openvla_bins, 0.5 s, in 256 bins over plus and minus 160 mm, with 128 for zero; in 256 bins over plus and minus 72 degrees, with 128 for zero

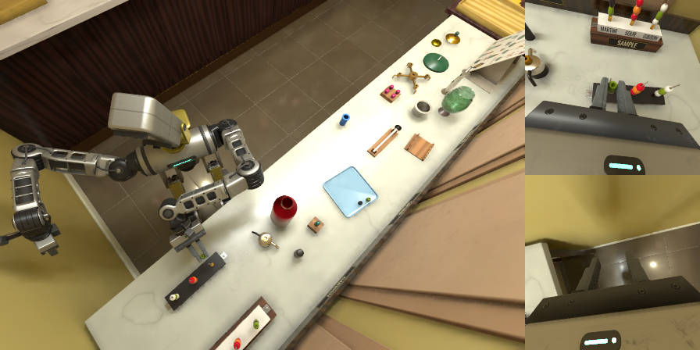R -759 256 877, -34 59 73, -67 -70 26, 45. L -214 287 871, 43 84 34, -82 52 -24, 17. Base. Camera 1905, 4 -38 -92

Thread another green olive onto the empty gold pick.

128 128 128 128 128 128 105 138 141 125 128 128 128 34 128 128 128
